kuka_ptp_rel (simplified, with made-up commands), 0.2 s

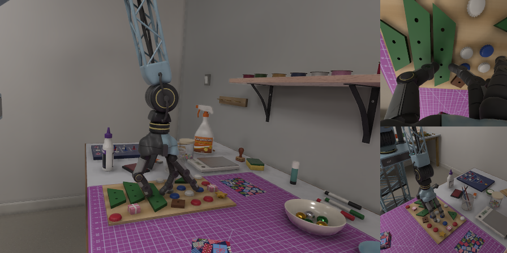R joints 5 41 0 123 1 16 -2, 584 -52 41, -1 0 -100, 100 -7 -1, 21, tips 0 -23 176, 30 119 162, 0 21 178, -30 119 162. Torso joints 520. Camera 329 -695 344, 48 86 -15, 88 -48 7

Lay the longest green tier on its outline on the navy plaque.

PTP_REL {A1 -0.19, A2 -1.06, A3 -0.03, A4 0.22, A5 0.03, A6 0.84, A7 0.13}
GRIP(5.7)
SET_index({index_x 0.0, index_y -4.9, index_z 3.7})
SET_ring({ring_x 0.0, ring_y -4.9, ring_z 3.7})
